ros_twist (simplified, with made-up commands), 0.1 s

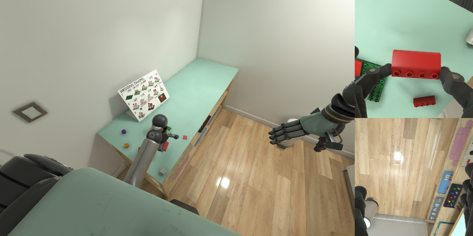R 491 -318 399, 0 0 -100, 0 100 0, 126, tips 0 -75 145, 23 74 147, 0 74 147, -23 74 147. L 448 236 109, 0 0 -100, -100 -8 0, 57, tips 0 41 145, 23 -77 145, 0 -34 146, -23 -78 145. Base. Head 20 49. Camera 128 25 800, 62 22 -75, 34 -94 0

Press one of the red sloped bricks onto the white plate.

right_twist: {linear: {x: 0.000, y: 0.000, z: 0.000}, angular: {x: 0.00, y: 0.00, z: 0.00}}
right_gripper: {position: 0.126}
right_thumb: {thumb_x: 0.000, thumb_y: 0.000, thumb_z: 0.000}
right_index: {index_x: 0.000, index_y: 0.000, index_z: 0.000}
right_middle: {middle_x: 0.000, middle_y: 0.000, middle_z: 0.000}
right_ring: {ring_x: 0.000, ring_y: 0.000, ring_z: 0.000}
left_twist: {linear: {x: 0.040, y: 0.041, z: 0.033}, angular: {x: -0.01, y: 0.00, z: -0.69}}
left_gripper: {position: 0.042}
left_thumb: {thumb_x: 0.000, thumb_y: -0.011, thumb_z: 0.000}
left_index: {index_x: 0.000, index_y: 0.000, index_z: 0.000}
left_middle: {middle_x: 0.000, middle_y: 0.010, middle_z: -0.005}
left_ring: {ring_x: 0.000, ring_y: 0.000, ring_z: 0.000}
cmd_vel: {linear: {x: 0.000, y: 0.000}, angular: {z: 0.00}}
head: {pan: 0.00, tilt: 0.00}
